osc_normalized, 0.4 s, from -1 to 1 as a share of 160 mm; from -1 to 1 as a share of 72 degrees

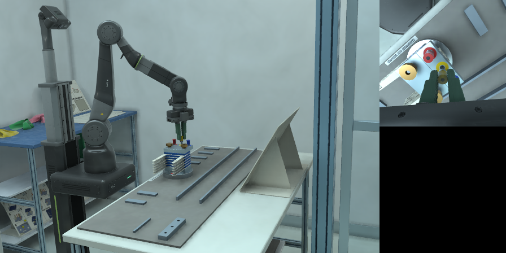R 423 110 165, 0 0 -100, 56 83 0, 14. Base. Camera 1189 -1470 585, -41 89 -21, 91 41 -4

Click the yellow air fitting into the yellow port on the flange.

[-0.013, 0.008, -0.020, 0.000, 0.000, 0.000, 1.00, 0.000, 0.000, 0.000]
